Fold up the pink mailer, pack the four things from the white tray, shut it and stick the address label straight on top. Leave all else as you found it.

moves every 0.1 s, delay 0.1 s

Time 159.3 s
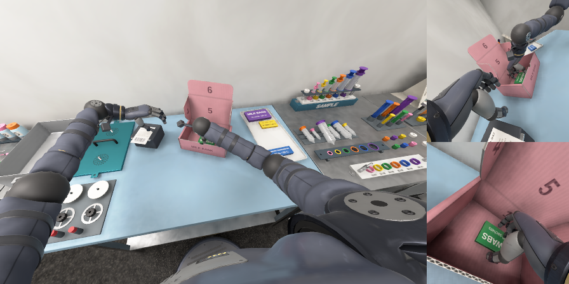C550 R492643378500600500525500597046t515505624i515589625m506543574r490540564l479539559e556609314 L437612372544589514419546463053t515487624i521419625m504419625r488419621l472417609e402580281 E481550

R499462498
R504459491502500499500
R513462478506500498500
R527472468509500498500
R541483463511500497500
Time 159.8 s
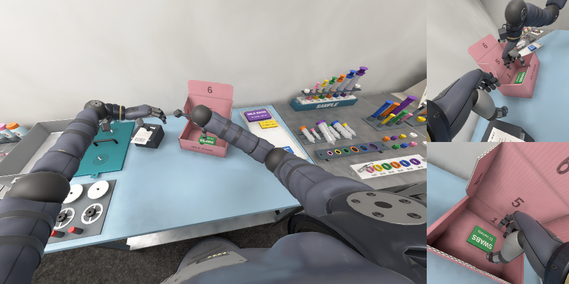C550 R495624373501600504525495597046t515505624i515589625m506544574r490540566l479539559e559604318 L437612371544589514419546463053t515487624i521419625m504419625r488419621l472417609e403580281 E481550

R552492464510500497500e555503482
R557497470507500498500e561497478
R560500476505500498500e564491474
R561501481506500498500e566484469
R559502495503498498500e566472470
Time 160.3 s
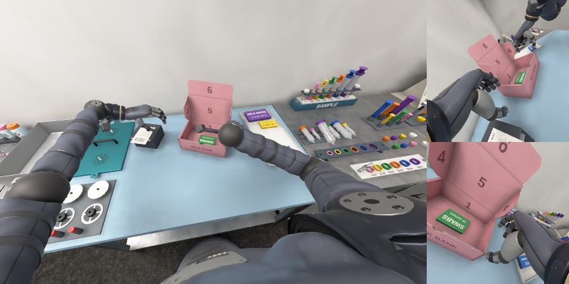C550 R522619357505598521524479595046t515505624i515589625m506544574r490540566l479539559e588605307 L437612372544589514419546463053t515487624i521419625m504419625r488419621l472417609e402580281 E481550

R554502517498494499500e560459476
R549503536495490500500
R544504547493489500500
R541504550493489500500
R541504551494490501500
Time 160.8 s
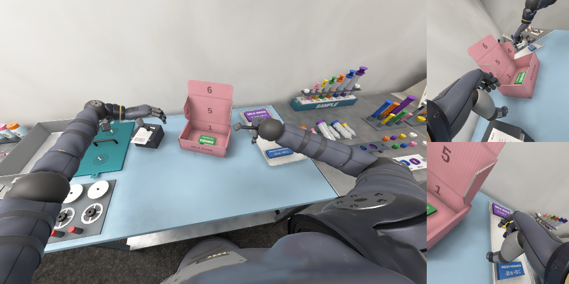C550 R549621368504598518512482598046t515505624i515589625m506544574r490540566l479539559e616585296 L437612372543589514419546463053t515487624i521419625m504419625r488419621l472417609e402580281 E481550

R541504551494490501500
R541504551494489500500
R541505551494489500500
R541506552494489500500
R535512545495491500500
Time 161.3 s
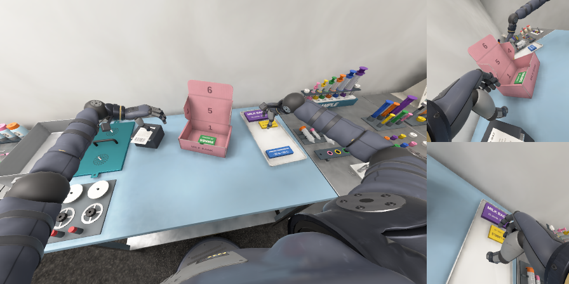C550 R572623395501600506492494600046t515505624i515589625m506544574r490540566l479539559e617579299 L437612372543589514419545463053t515487624i521419625m504419625r488419621l472417609e402581281 E481550

R524522533496493500500
R513526519498495500500
R505520508
R500511501
hold
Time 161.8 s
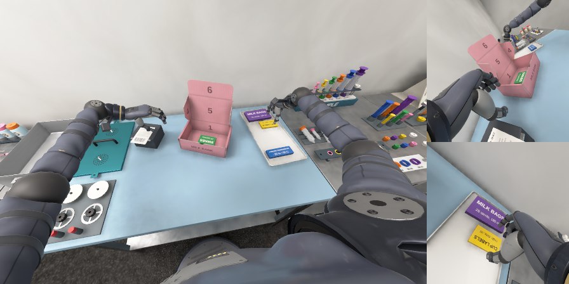C550 R584632409499600500481500598046t515505624i515589625m506544574r490540566l479539559e607583308 L437612371543589514419545463053t515487624i521419625m504419625r488419621l472417609e402580281 E481550

hold
R499501500
hold
R500506500
R499516500
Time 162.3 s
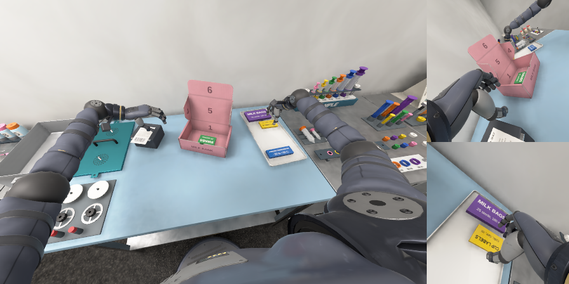C550 R584633409500600500481500598046t515505624i515589625m506544574r490540566l479539559e607584308 L437612372544589514419546463053t515487624i521419625m504419625r488419621l472417609e402580281 E481550

R499521500
R499519500
R500514500
R500511500
R500507500
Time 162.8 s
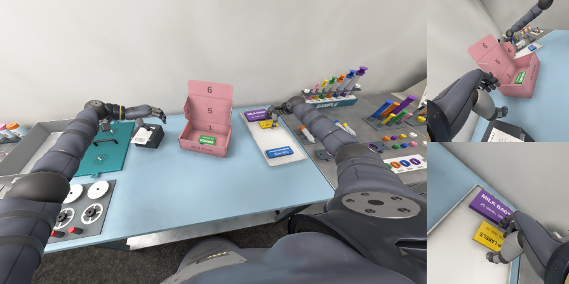C550 R583642410500600500481500598046t515505624i515589625m506544574r490540566l479539559e605587308 L437612372543589514419545463053t515487624i521419625m504419625r488419621l472417609e402580281 E481550

hold
hold
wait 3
R499499499
hold
R500499499
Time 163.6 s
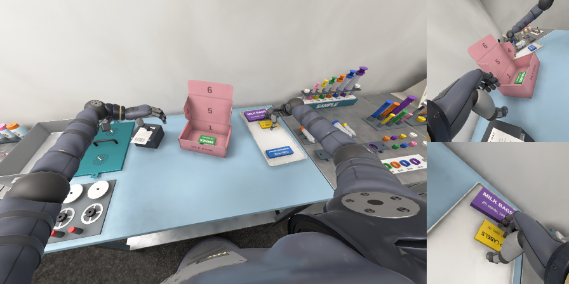C550 R583643409500600500481500598046t515505624i515589625m506544574r490540566l479539559e604588308 L437612372544589514419546463053t515487624i521419625m504419625r488419621l472417609e402580281 E481550

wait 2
Rt500505500i500493500
hold
Rt500505500i500493500
Rt500505500i500494500
Ri500495500
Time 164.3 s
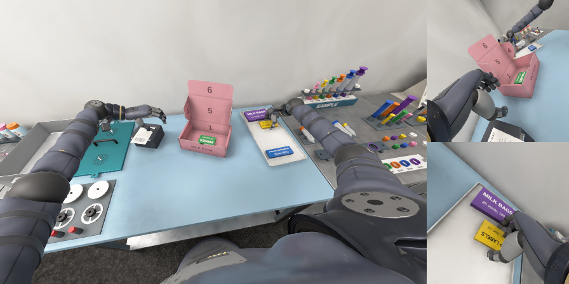C550 R583643409500600500481500598038t515510624i515582625m506544574r490540566l479539559e604588308 L437612372544589514419546463053t515487624i521419625m504419625r488419621l472417609e402580281 E481550

Rt500503500i500495500
Rt501502500i501497500
Rt501508500i501492500m500500498r500501498l500501498
Rt501514499i501487499m500500497r500500497l500500497
Rt501514499m500500497l501500497
Rt501516498i502485498m500500497r500500497l501500497
Ri502485498m500500497r500500497
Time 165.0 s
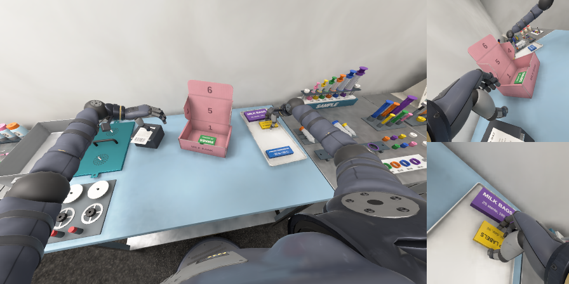C550 R583643409500600500481500598033t515513624i515578625m506544572r490540563l479539557e604588308 L437612372544589514419546463053t515487624i521419625m504419625r488419621l472417609e402580281 E481550

Rm500500497l500500498
Rm500500497r500500497l500500498
R500499500
R500491500m500500497r500501497l500501498
R499480499
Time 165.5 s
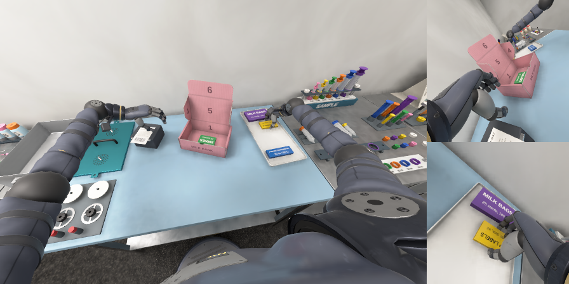C550 R583643409500600500481500598032t515514624i515578625m506544567r490540559l479539554e604588308 L437612372544589514419546463053t515487624i521419625m504419625r488419621l472417609e402580281 E481550

R497467496500501500500m500500497
R493460491500502500500m500501498r500501499l500501499
R481467476503505500500e523484485
R468480461505509500500
R462490452506510500500m500501499r499501499l500501499
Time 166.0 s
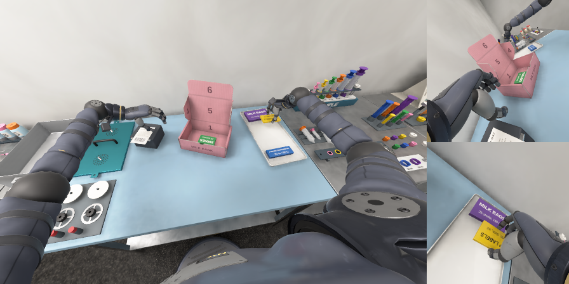C550 R579628405500600502485498599032t515514624i515578625m506545564r490541557l478541552e611582304 L437612371544589514419546463053t515487624i521419625m504419625r488419621l472417609e402580281 E481550

R461492452506510500500
R460493452505510500500
R460493453505510500500
R461494453506511500500
R461494452506511500500
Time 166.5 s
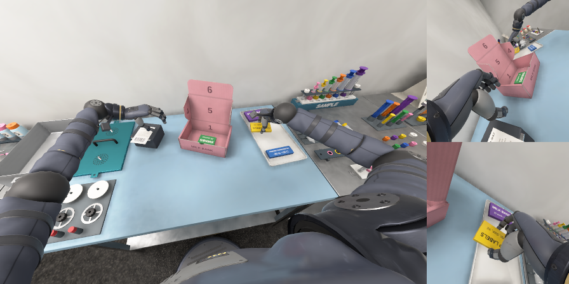C550 R559623380502599513504487599033t515514624i515578625m506546563r490542556l478542551e619580296 L437612372544589514419546463053t515487624i521419625m504419625r488419621l472417609e402580281 E481550

R460493452506510500500
R458494456505510500500
R452496469502509500500
R446497485500506500500e439538528
R442498504497503500500e435526532
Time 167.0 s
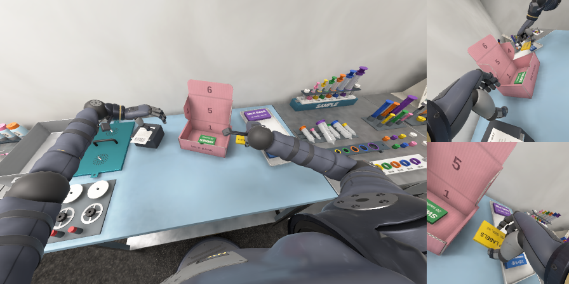C550 R537619357505597523522477595033t515514624i515578625m506546563r490542556l478542551e604597300 L437612372543589514419545463053t515487624i521419625m504419625r488419621l472417609e402580282 E481550

R441500517495501501500e435515530
R442501523494500501500
R446501524494500502500
R455503525493500502500
R465506527491499503500
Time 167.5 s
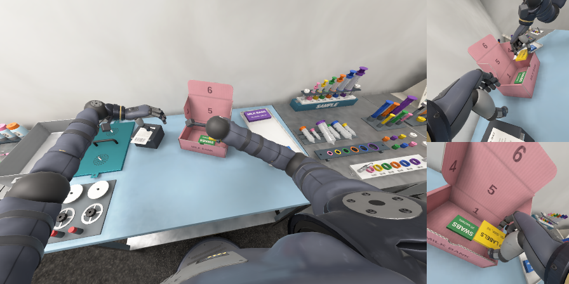C550 R506620364504599514526485596033t515514624i515578625m506546563r490542556l478542551e571606315 L437613372543589514419545463053t515487624i521419625m504419625r488419621l472417609e403581281 E481550

R473507529491499503500
R479508528491500503500
R488505517
R497502506
hold
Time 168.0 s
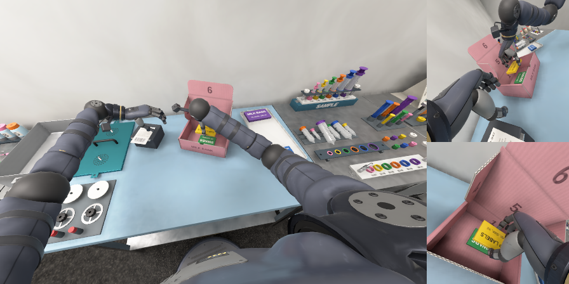C550 R492623377500600499525501597033t515514624i515578625m506546563r490542556l478542551e554602320 L437613371543589514419545463053t515487624i521419625m504419625r488419621l472417609e403581281 E481550

R502500500
hold
hold
R500501501
hold
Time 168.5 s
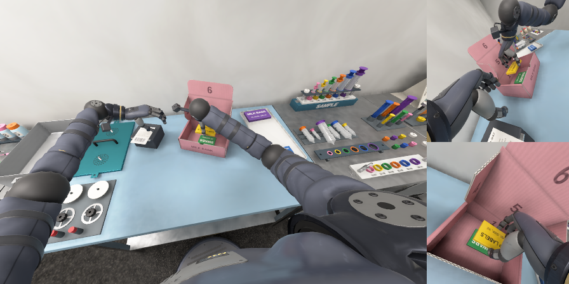C550 R492623377500600500525500597033t515514624i515578625m506546563r490542556l478542551e555602320 L437612372544589514419546463053t515487624i521419625m504419625r488419621l472417609e402581281 E481550

hold
hold
R501511500e504501499
R501522501
R501527502
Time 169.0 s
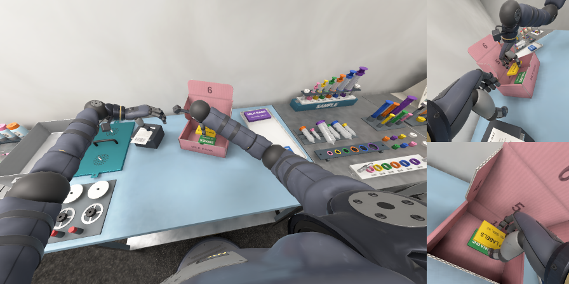C550 R493626378500600500526500597033t515514624i515578625m506546563r490542556l478542551e555603320 L437612372544589514419546463053t515487624i521419625m504419625r488419621l472417609e403581281 E481550

R500526501
R500524501
R500521500
R500515500
R500510500
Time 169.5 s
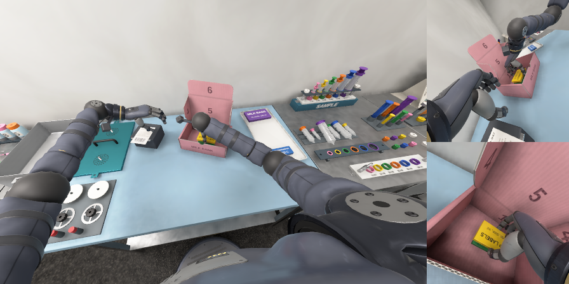C550 R493639378500600500525500597033t515514624i515578625m506546563r490542556l478542551e556607316 L437612372544589514419546463053t515487624i521419625m504419625r488419621l472417609e403581281 E481550

R500505500
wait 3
Rt500508499i500492499
Rt501500500i500500501
Rt500499500i500502500
Rt500497500i500503500
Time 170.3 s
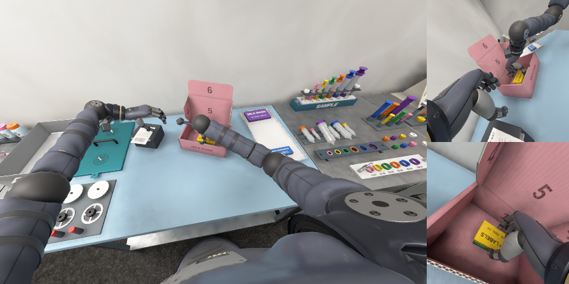C550 R492641378500600500525500597035t515512624i515579626m506546563r490542556l478542551e556607316 L437612372544589514419546463053t515487624i521419625m504419625r488419621l472417609e402581281 E481550

Rt500496500i500503499
Rt500492500i500508500m500499503r500499502l500499501
Rt500486500i500515500m500499506r501497503l501497503
Rt500483500i500516500r500499506l500499504
Ri500512499m500500506r500499504l500499503
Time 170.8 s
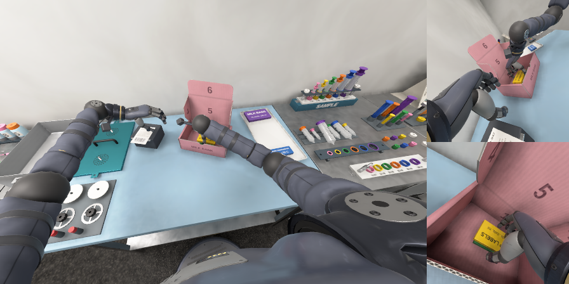C550 R493641378500600500525500597052t515501625i515592626m506544567r490540558l478540553e556608315 L437612372544589514419546463053t515487624i521419625m504419625r488419621l472417609e402581281 E481550

Ri500507499m500500505r500500503l501499506
Rm500499505r500500502
Ri500502500r500500502
Rr500500502
Rr500500502
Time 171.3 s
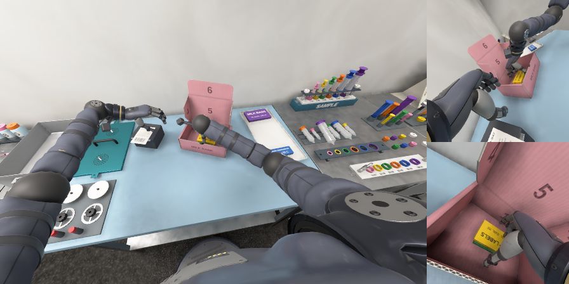C550 R493641378500600500525500597066t515492624i515603625m506543574r490540563l479539559e556608315 L437612372544589514419546463053t515487624i521419625m504419625r488419621l472417609e402581281 E481550

Rr500500502
hold
R500494500
R500485499
R500473498
R500463497
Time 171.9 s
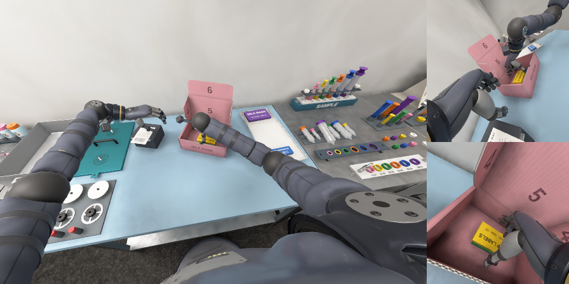C550 R493637378500600500525500597066t515491624i515602625m506543574r490540565l479539559e556607316 L437612372544589514419546463053t515487624i521419625m504419625r488419621l472417609e402581281 E481550

R505462487502500499500e507491508
R515468469507500498500
R528478458510500497500
R541487457510500497500
R551494463509500498500
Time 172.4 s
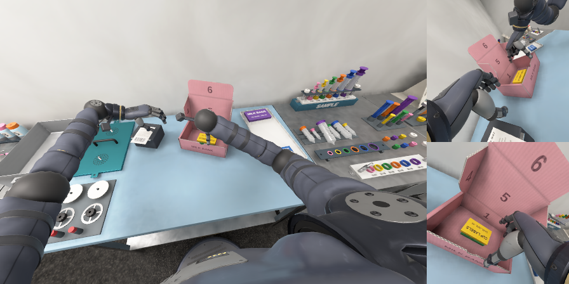C550 R501620365503599511525489596066t515491624i515602625m506543574r490540566l479539559e564605317 L437612372544589514419546463053t515487624i521419625m504419625r488419621l472417609e403580281 E481550

R556499471507500498500e561497477
R559501478505500498500
R560501484505500498500
R555501501503497497500
R544502527499493496500
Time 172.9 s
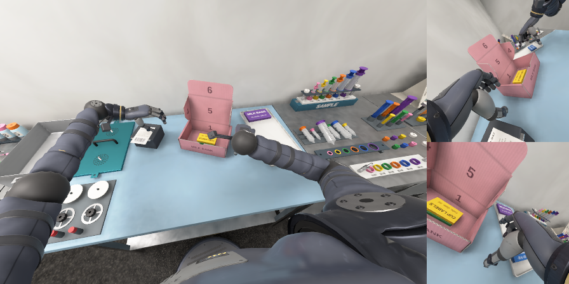C550 R531620353506597523524476594066t515491624i515602625m506543574r490540566l479539559e595603303 L437612372544589514419546463053t515487624i521419625m504419625r488419621l472417609e402581281 E481550

R534503547495491496500e530467497
R528504556494490496500
R526504559494490497500
R525503559495491497500
R525503558495491497500
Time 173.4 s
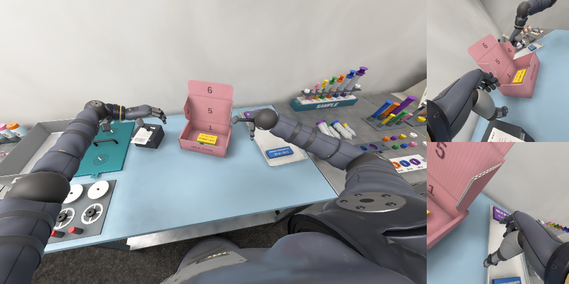C550 R549622379509598516506484599066t515491624i515602625m506543574r490540566l479539559e610588301 L437613371544589514419546463053t515487624i521419625m504419625r488419621l472417609e403581281 E481550

R524503558495490497500
R524504559495490497500
R524504560496490496500
R523504556496490496500
R521504551496491497500
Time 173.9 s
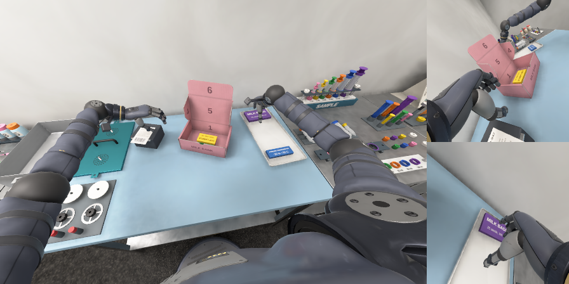C550 R563623410513599508488494599066t515491624i515602625m506543574r490540566l479539559e602586312 L437612372543589514419545463053t515487624i521419625m504419625r488419621l472417609e402581281 E481550

R518505546497492497500
R514515538497494497500
R509524528498495498500
R503523515
R500515504
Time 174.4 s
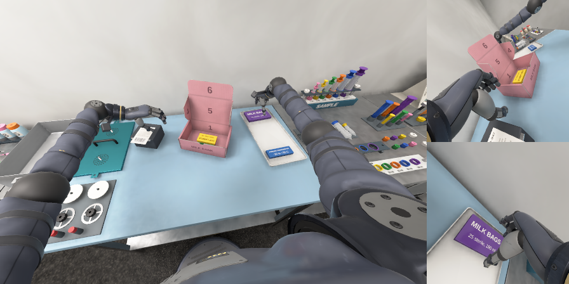C550 R572631430516599503476501597066t515491624i515602625m506543574r490540566l479539559e583581326 L437613371543589514419545463053t515487624i521419625m504419625r488419621l472417609e403581281 E481550

hold
R499502499500500499500
hold
hold
hold
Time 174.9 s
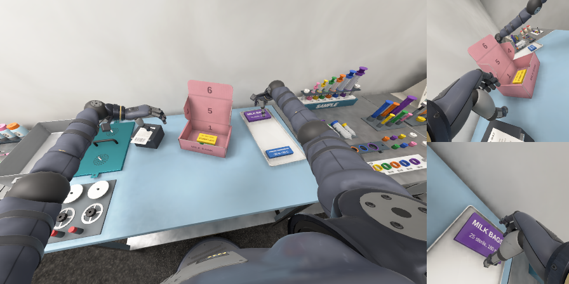C550 R571633430517598504476501597066t515491624i515602625m506543574r490540566l479539559e580581327 L437612372544589514419546463053t515487624i521419625m504419625r488419621l472417609e402581281 E481550

hold
R499499499
hold
R500499500
hold
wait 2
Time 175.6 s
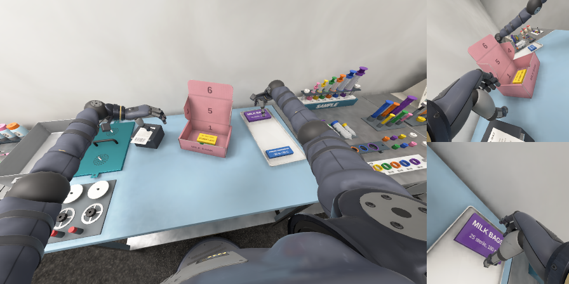C550 R571633430517598504476501597066t515491624i515602625m506543574r490540566l479539559e580581327 L437612372544589514419546463053t515487624i521419625m504419625r488419621l472417609e402581281 E481550

R500509499501499500500
R499518500
R500519500500499500500
R500512500
R500507499
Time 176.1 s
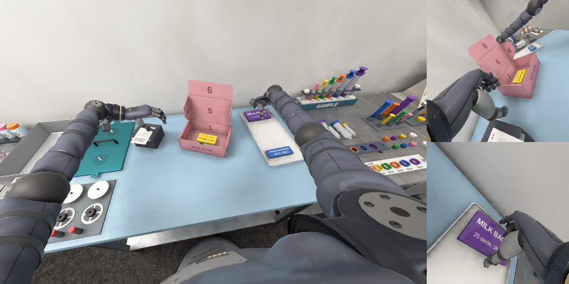C550 R571639430517598504475500597066t515491624i515602625m506543574r490540566l479539559e579583327 L437612372544589514419546463053t515487624i521419625m504419625r488419621l472417609e402581281 E481550

hold
R501501497
R502500494
R503500492
R502500492
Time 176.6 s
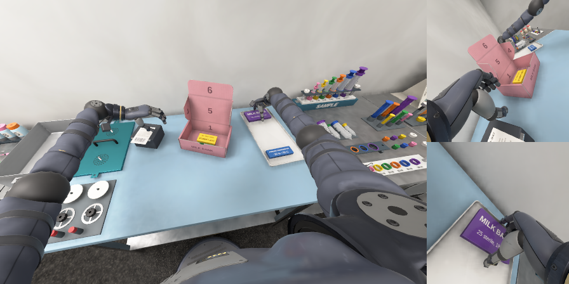C550 R572641428517598504475500597066t515491624i515603625m506543574r490540566l479539559e580584325 L437613372544589514419546463053t515487624i521419625m504419625r488419621l472417609e403581281 E481550

R500500496
R499501501
R499502504
R499504503
R500505501
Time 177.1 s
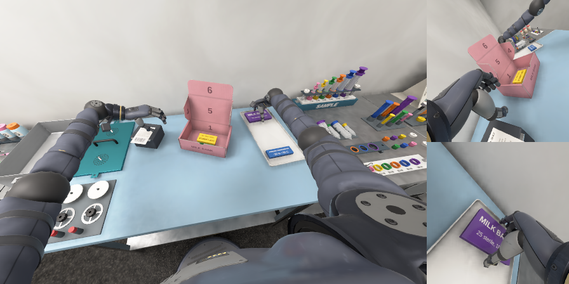C550 R572641428517598504475500597066t515491624i515602625m506543574r490540566l479539559e581585324 L437612372544589514419546463053t515487624i521419625m504419625r488419621l472417609e402581281 E481550

R500506500
hold
hold
R500500500
hold
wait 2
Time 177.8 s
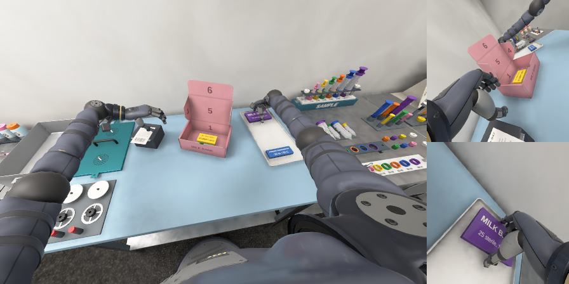C550 R572644428517598504475500597066t515491624i515602625m506543574r490540566l479539559e580586325 L437612372544589514419546463053t515487624i521419625m504419625r488419621l472417609e402581281 E481550

Rt500506500i500495500
hold
Ri500495500
Rt500505500i500494500
Rt500506500i500493500
Rt500502500i500498500
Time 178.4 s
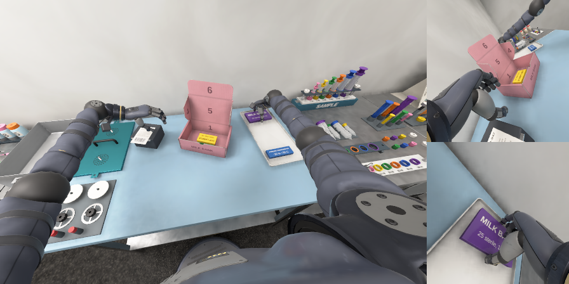C550 R572644428517598504475500597056t515498624i515595625m506543574r490540566l479539559e580586325 L437612372544589514419546463053t515487624i521419625m504419625r488419621l472417609e402581281 E481550

Rt500507501i500494501
Rt500513501i501488502m500500497r500500497l500500498
Rt500517501i501484502l501500497
Rt500516501m500500497r500500497
Rt500516501i500483501m500500497r500500497l501501497
Rm500500497r500500497
Rm500500497l500500498
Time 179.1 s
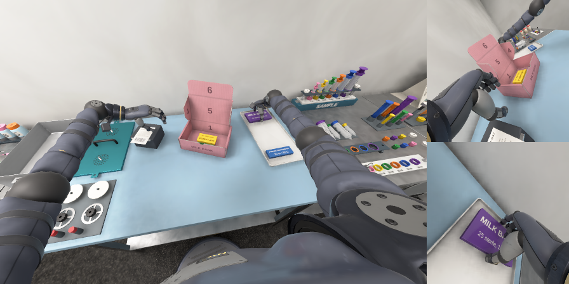C550 R571643428517598505475500597053t515500625i515594626m506543570r490540562l479539556e580586325 L437612372544589514419546463053t515487624i521419625m504419625r488419621l472417609e402581281 E481550

Rt501516500m500500497r500501497l500500498
hold
Rm500500497r500501498l500501498
R500498499
R500494499m500501498r499501498l500501498
R500493500
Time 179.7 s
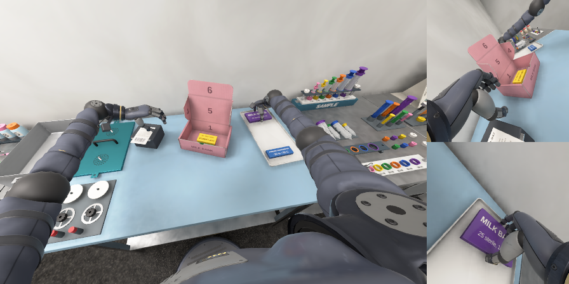C550 R572643428517598504475500597053t515501624i515593626m506544565r490541558l479540553e580586325 L437612372544589514419546463053t515487624i521419625m504419625r488419621l472417609e402581281 E481550

R500495500
Rm500501499r500502499l500501499
hold
hold
R499497500 L500497500
R499490500e502489500 L500491500e499491499
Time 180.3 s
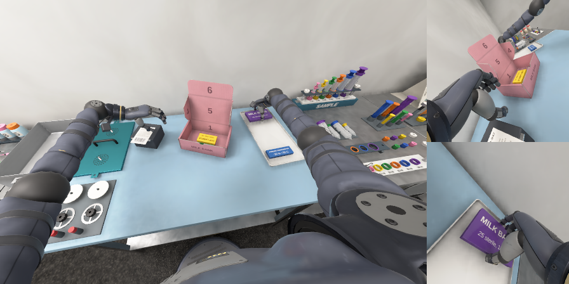C550 R572642428517598504475500597054t515501624i515593626m506545563r490543556l478542551e581585325 L437612372544589514419546463053t515487624i521419625m504419625r488419621l472417609e402581281 E481550

R500481500e503481500 L500482499e498483499
R501475500e502478500 L500476499e498479499
R500476499e502480499 L500476499e499480499
R500479499e501481499 L500480500e500482500
R500484500e499482500 L500484500e501483500
